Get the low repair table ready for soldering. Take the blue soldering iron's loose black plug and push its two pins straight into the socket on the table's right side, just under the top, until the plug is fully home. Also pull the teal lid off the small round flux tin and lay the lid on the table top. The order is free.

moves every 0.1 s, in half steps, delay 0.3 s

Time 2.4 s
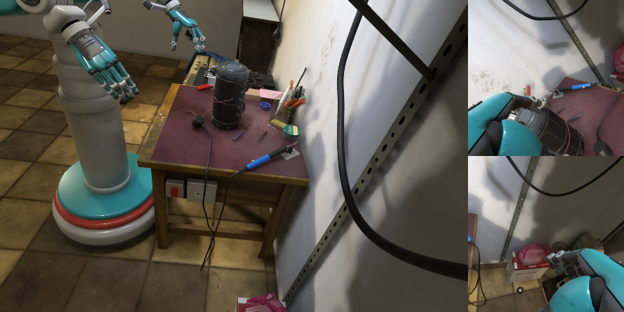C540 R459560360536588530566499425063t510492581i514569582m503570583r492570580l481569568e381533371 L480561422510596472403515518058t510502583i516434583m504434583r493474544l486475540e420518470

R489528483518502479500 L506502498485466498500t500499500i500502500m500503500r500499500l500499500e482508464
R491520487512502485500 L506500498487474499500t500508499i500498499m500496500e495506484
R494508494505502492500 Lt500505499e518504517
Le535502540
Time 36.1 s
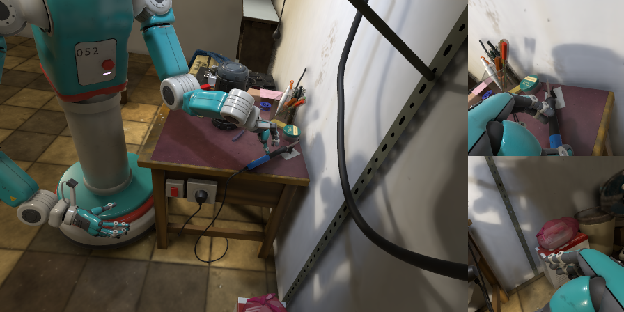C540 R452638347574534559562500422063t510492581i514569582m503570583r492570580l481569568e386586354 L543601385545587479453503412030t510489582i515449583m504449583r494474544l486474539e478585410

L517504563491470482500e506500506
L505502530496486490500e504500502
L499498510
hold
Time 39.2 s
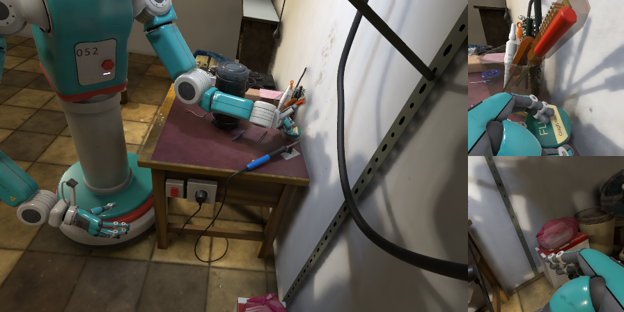C540 R452638347574534558562500422063t510492581i514569582m503570583r492570580l481569568e386586354 L563609417581559495500492400030t510489582i515449583m505450582r494474544l486474539e485584417

L480502494
L479504492m497501500
L479504492
L480504494m497502500
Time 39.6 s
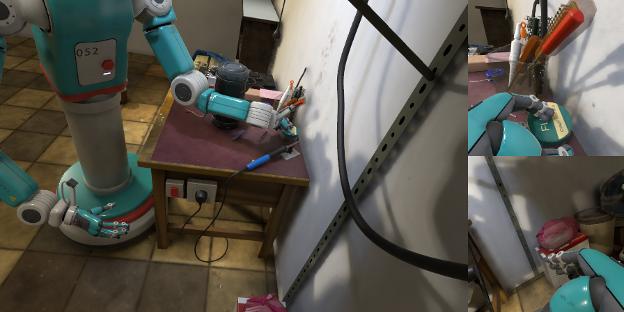C540 R452638347574534558562500422063t510492581i514569582m503570583r492570580l481569568e386586354 L560609415581559495500492400032t510489582i515449583m506447584r494474544l486474539e482585417

L481502493m497503500
L481502493
L482504495m496503499
L486504497
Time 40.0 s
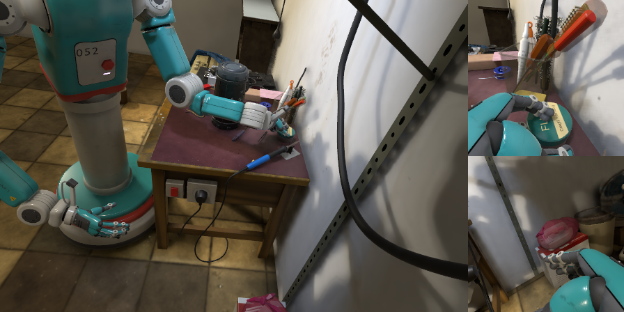C540 R452638347574534558562500422063t510492581i514569582m503570583r492570580l481569568e387586354 L556609414581559495500492400032t510489582i515449583m506447583r494474544l486474539e479587416

L492504498
hold
hold
L498498501
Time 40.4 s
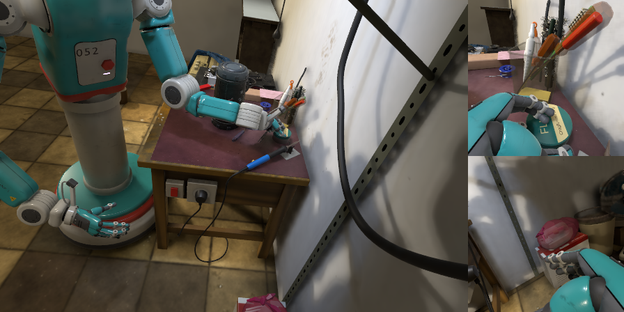C540 R452638347574534558562500422063t510492581i514569582m503570583r492570580l481569568e387586354 L554609413581559495500492400031t510489582i515449583m504449582r494474544l486474539e477588416

L498494501t500506500i500494500m496495501
L498488501t500518499i500483499m495480500e507498507
L498484504498498504500i500485500m495476499e511498510
L499486510501496513500m499480498e520492506
L500492514505494526500i500496499m504496499e529486505
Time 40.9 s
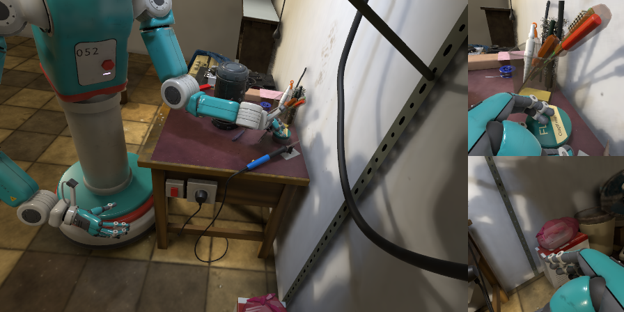C540 R452638347574534558562500422063t510492581i514569582m503570583r492570580l481569568e386586354 L554608412581559495500492400037t510493582i515445583m502447583r494474544l486474539e477588417

L502496518506492532500m505503501e537482505
L503498519506492532500m504505501e538478504
L501498516505492526500e533480503
L499500513505494518500e523484502
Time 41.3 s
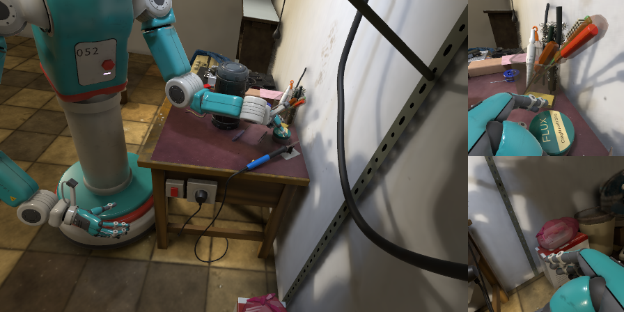C540 R452638347574534558562500422063t510492581i514569582m503570583r492570580l481569568e386586354 L554606414573569499504494400063t510507581i516431582m501426582r494474544l486474539e483586418

L500500507
L499498503
hold
hold
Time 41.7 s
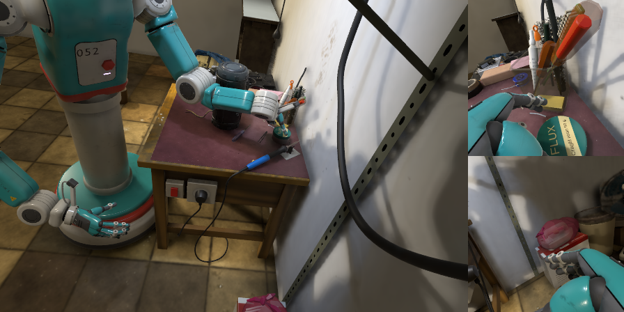C540 R452638347574534558562500422063t510492581i514569582m503570583r492570580l481569568e386586354 L554607417560580505510499400063t510507581i516430582m504430583r494474544l486474539e487583419

hold
L499500503
L503506505499498498500e499494479
L506516506501498497500e493492464
L501524502e489492460
L496524498503502501500e491492468
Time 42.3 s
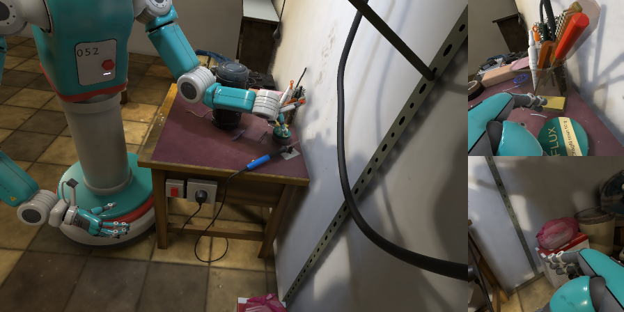C540 R452638347574534558562500422063t510492581i514569582m503570583r492570580l481569568e386586354 L554607418560580505510499401063t510507581i516430582m504430583r494474544l486474539e487583418

L495516496501502502500e495494482
Le500496493
hold
hold
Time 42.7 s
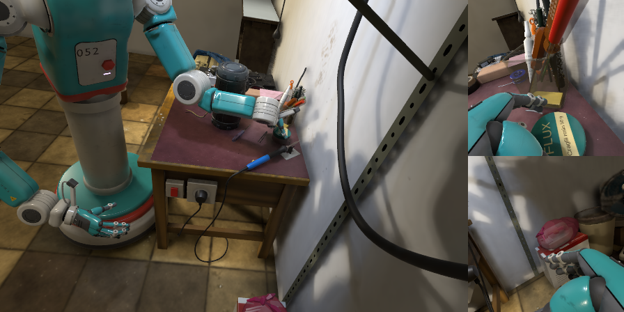C540 R452638347574534558562500422063t510492581i514569582m503570583r492570580l481569568e386586354 L555612418560580506510500400063t510507581i516430582m504430583r494474544l486474539e485582412

hold
Rr500496501l500499500
Ri501500500m501500500r500478499l501488504
Rr501460483l503468500
Ri502500500m501500500r502465468l505460483
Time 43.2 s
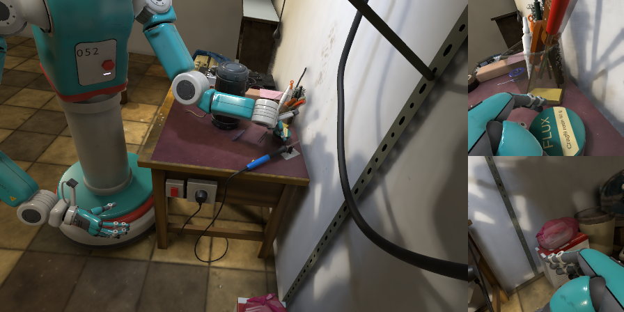C540 R452638347574534558562500422063t510492581i514569582m503570583r492569581l482568568e386586354 L555612417560580506510500400063t510507581i516430582m504430583r494474544l486474539e485582411

Ri501500500r502482467l503473470
Rr501496480l501490474
Rl500500488
Rl501500496
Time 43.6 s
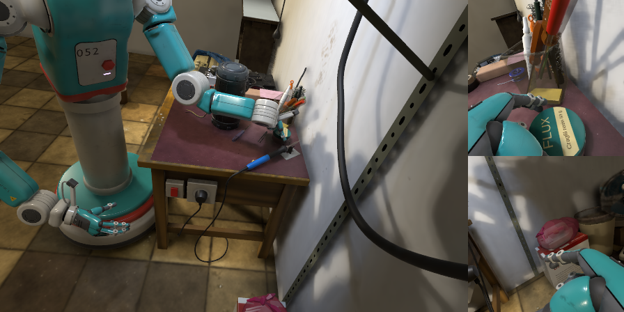C540 R452638347574534558562500422063t510492581i516569582m504570583r493527551l486526553e386586354 L555612418560580506510500400063t510507581i516430582m504430583r494474544l486474539e485582411

Rl501500498 Lt500486501i500514501m500511500
Rl500500499 Lt500485501i500515501m500512500
Rl500500499 Lt500487501i500512500m500511500
Lt501495501i500501500m500502500
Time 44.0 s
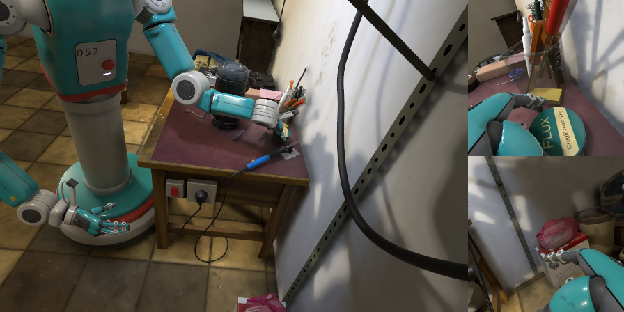C540 R452638347574534558562500422063t510492581i516569582m504570583r494527544l486526541e386586354 L555612418560580506510500400063t510507581i516431582m504431583r494474544l486474539e485582411

Lt502480499i499507500m500507499r500500499l500500499
Lt503466495i499513500m500513498r500500498l500500498
Lt503462491i499518499m500517497
Lt502464492i499519499r500500498l501500498
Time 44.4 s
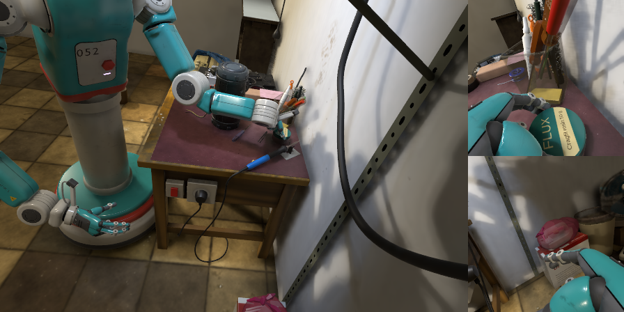C540 R452638347574534558562500422063t510492581i516569582m504570583r494526544l486526539e386586354 L555612418560580506510500400052t510501582i516439583m504439583r494474544l486474539e485582411

Lt502464491i498520499m500518497r500500498
Ll501500498
Lr500500498
L497494499
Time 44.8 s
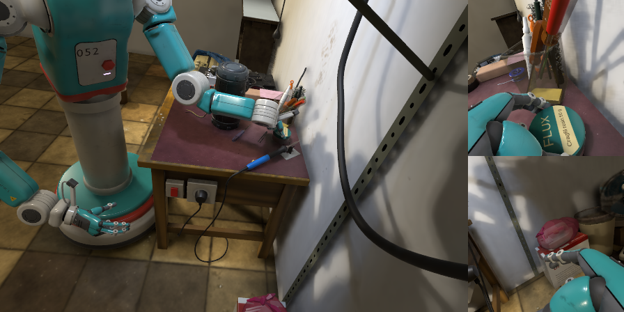C540 R452638347574534558562500422063t510492581i516569582m504570583r494526544l486526539e386586354 L555612418560580506510500400049t510498582i516439583m504439583r494474541l486474537e485582411

L494486499
L489476490500502500500
L480466477500506500500
R501490502502500499500 L465460460500512500500e473514496
R507472503502498496500 L447462444500522500500e465524508
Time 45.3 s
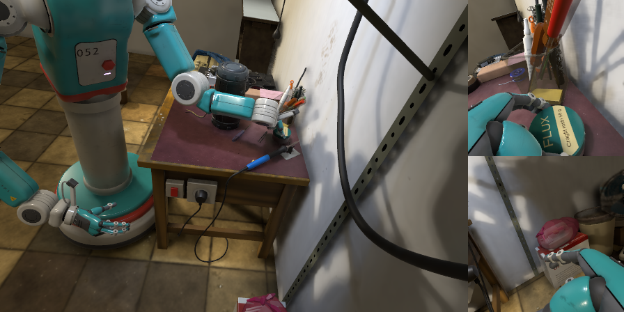C540 R452638347574534558562500422063t510492581i516569582m504570583r494526544l486526539e386586354 L554611417560580506510500400049t509498582i516439583m504439583r494474539l487474535e483582411

R513448506506496494500 L435470439500530500500e460528519
R520424509510494489500 L434478449500534500500e460528526
R524410511512494485500 L440482462500538500500e463526531
R525404513512494485500 L444486472500538500500e469522537
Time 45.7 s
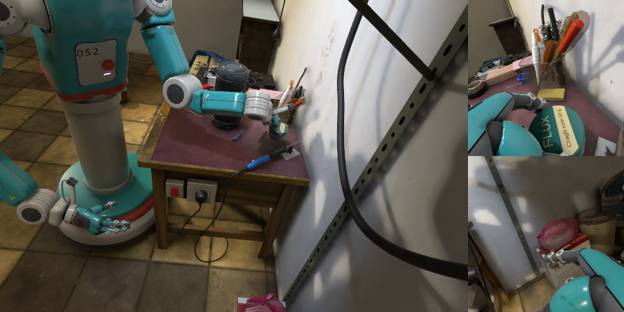C540 R453636348574533559563500422063t510492581i516569582m504570583r494526544l486526539e385585353 L548604409560580500501500400049t509498582i516439583m504439583r494474539l487474535e478585410

R531406516511494488500 L444488476498538501500e469518534
R540412522511494488500 L446488478498538501500e468516528
R553426530511496488500 L448490478500538500500
R565444542511496488500 L448490478500536500500
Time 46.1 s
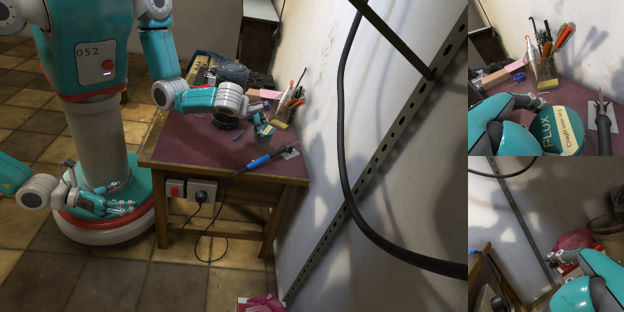C540 R458616350573520565566500425063t510492581i516569582m504570583r494526544l486526539e379578348 L533600398558580483471500404049t509498582i516439583m504439583r494474539l487474535e468592419

R574462550508496490500 L448488478500536500500
R579480554506496491500 L448488478500538500500e485506533
R582490554506496494500 L448488478500538500500e498504537
R583492556506498494500 L448488478500538500500e494502532
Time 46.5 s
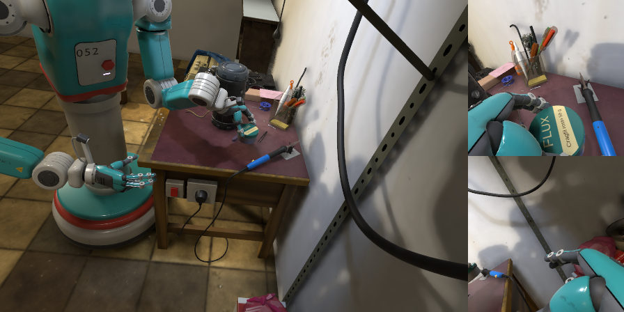C540 R470601357572509569569501428063t510492581i516569582m504570583r494526544l486526539e385582349 L522598393551580467446500416049t509498582i516439583m504439583r494474539l487474535e461594424

R574494550504498495500 L452490481498534501500e493502523
R556496540502498496500 L463492486500526500500e507500522
R538496526 L475494490500518500500e514498515
R518496513 Lt504465491m499519497r500499499l500499499e512498507
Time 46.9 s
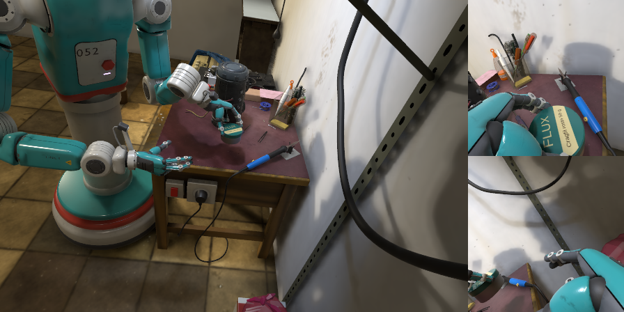C540 R488599369571502571571501429063t510492581i516569582m504570583r494526544l486526539e401589355 L510595388540580455425500434049t509498582i516439583m504439583r494474539l487474535e459595432

hold
hold
hold
R498498501502500499500
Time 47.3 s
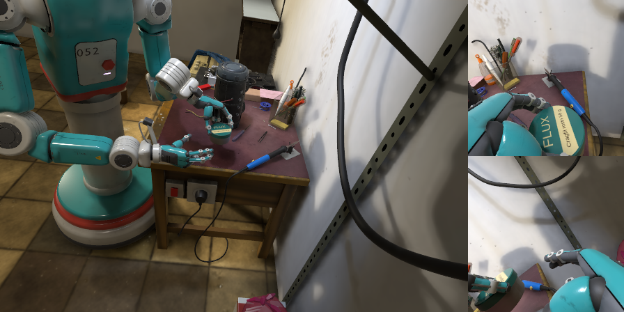C540 R495599373570501571571500430063t510492581i516569582m504570583r494526544l486526539e406590358 L506595386534580451418500443049t510498582i516439583m504439583r494473538l486474534e461595434

R500498504
R509500513
R520500523
R528498532499500498500
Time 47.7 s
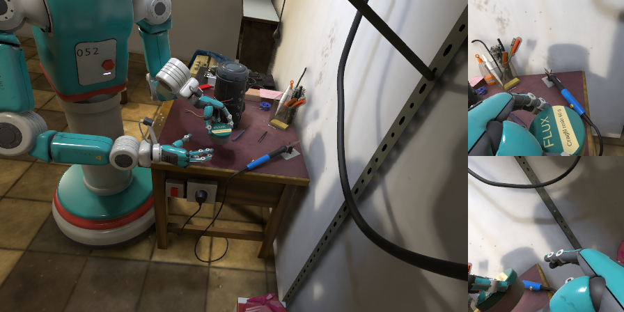C540 R495598373570500571571500430063t510492581i516569582m504570583r494526544l486526539e406590358 L506595386534580451418500442049t511498582i515439583m503439583r494473538l486473534e461595434

R531498537
R527498535 Lt501464491m501518497r499499499l500499500
R522498526
R517498520
